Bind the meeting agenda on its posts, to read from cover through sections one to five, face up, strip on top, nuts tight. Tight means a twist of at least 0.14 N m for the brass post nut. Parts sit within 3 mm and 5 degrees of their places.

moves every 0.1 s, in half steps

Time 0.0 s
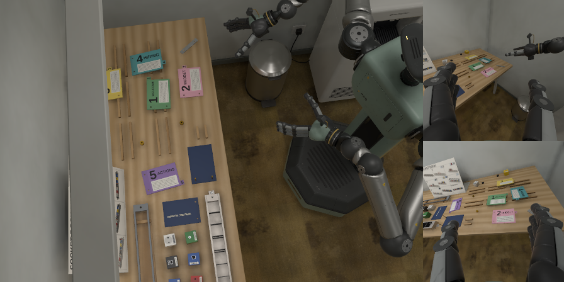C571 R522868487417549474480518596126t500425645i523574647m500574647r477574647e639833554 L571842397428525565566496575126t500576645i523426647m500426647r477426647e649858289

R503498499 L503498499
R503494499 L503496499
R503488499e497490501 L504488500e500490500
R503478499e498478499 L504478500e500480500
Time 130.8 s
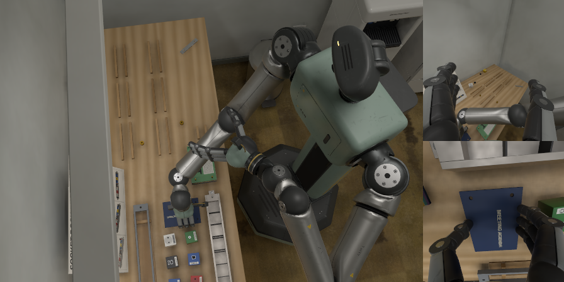C571 R471936330500600500512500401080t500452645i523550647m500550647r477550647e518852396 L501786359430525567568496573126t500576645i523426647m500426647r477426647e577801250

R502478501t500513499i500495500
R504464502
R504448502t500515499i500494500m500493500r500492500
R502436501
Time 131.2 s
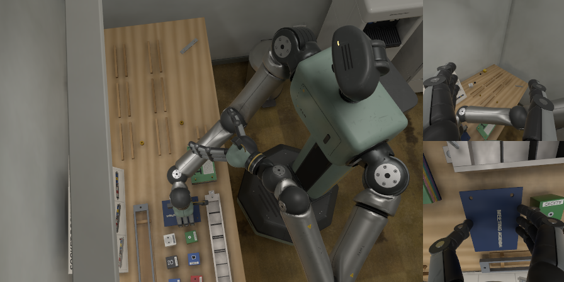C571 R471927330500600499511499401080t500452645i523550647m500550647r477550647e520853396 L501786359430525567568496573126t500576645i523426647m500426647r477426647e577801250

R502430501
R501446503500500500500
R502472501
R502492501
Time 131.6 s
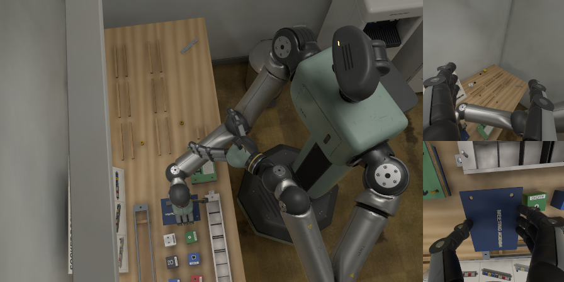C571 R471918330500600499511499401080t500453645i523550647m500550647r477550647e524854393 L501786359430525567568496573126t500576645i523426647m500426647r477426647e577801250

hold
hold
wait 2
R503498504
hold
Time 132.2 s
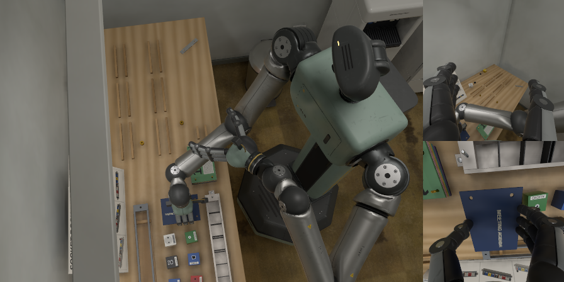C571 R471918331500600499511499401080t500453645i523550647m500550647r477550647e524854392 L501786359430525567568496573126t500576645i523426647m500426647r477426647e577801250

hold
hold
Re504502502
Re513510504
Re516512504
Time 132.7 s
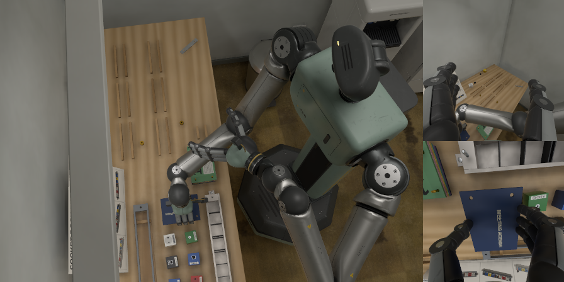C571 R470918331500600500511499401080t500453645i523550647m500550647r477550647e526855393 L501786359430525567568496573126t500576645i523426647m500426647r477426647e577801250

Re513510504
Re513508504
hold
Re512508504
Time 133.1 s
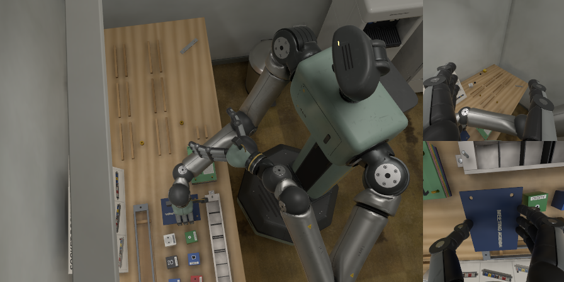C571 R471918331500600500512499401080t500453645i523550647m500550647r477550647e529857394 L501786359430525567568496573126t500576645i523426647m500426647r477426647e577801250

R504498513499510502500
R515498532500528500500
R519498552500544500500
R522498563500554500500
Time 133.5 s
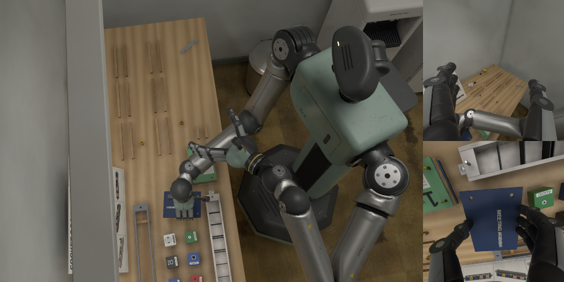C571 R473918337500600499492499400080t500453645i523550647m500550647r477550647e536862398 L501786359430525567568496573126t500576645i523426647m500426647r477426647e577801250

R523500570500562500500
R523500570500562500500
R523500565500556500500
R520500555501548498500
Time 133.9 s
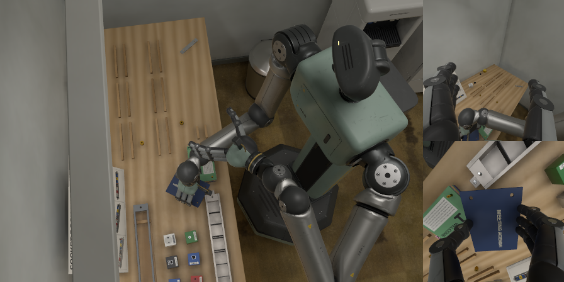C571 R478918352499600499449499414080t500453645i523550647m500550647r477550647e547868408 L501786359430525567568496573126t500576645i523426647m500426647r477426647e577801250

R518500554501548498500
R520500559500552500500
R523500565500556500500
R525500571503560499500
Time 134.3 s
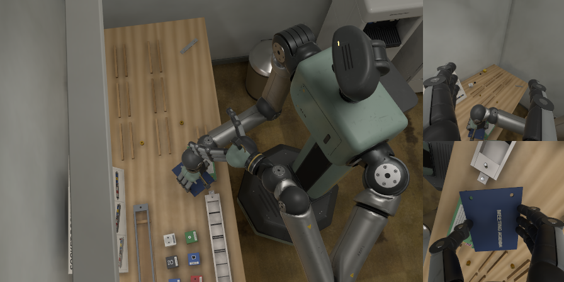C571 R482918364499600499420499440080t500453645i523550647m500550647r477550647e555871416 L501786359430525567568496573126t500576645i523426647m500426647r477426647e577801250

R525500571503562499500
R523502565500560500500
R520510555500548500500
R513522533500530500500
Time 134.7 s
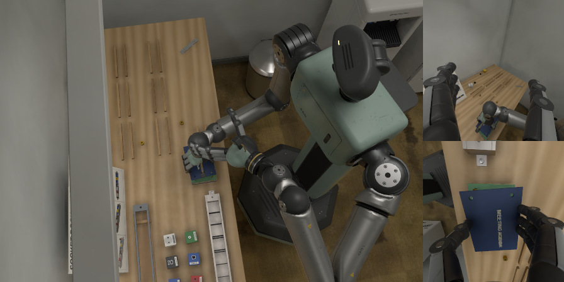C571 R487919378499600499402499480080t500453645i523550647m500550647r477550647e563872426 L501786359430525567568496573126t500576645i523426647m500426647r477426647e577801250

R507522517501514498500
R504510506
hold
hold
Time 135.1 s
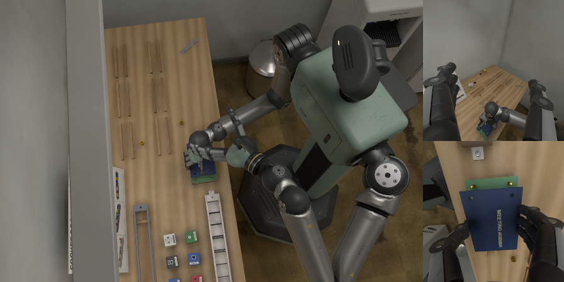C571 R488922380500600500401500486080t500453645i523550647m500550647r477550647e564872427 L501786359430525567568496573126t500576645i523426647m500426647r477426647e577801250

hold
R503500490
R504504479
R501506480502500501500
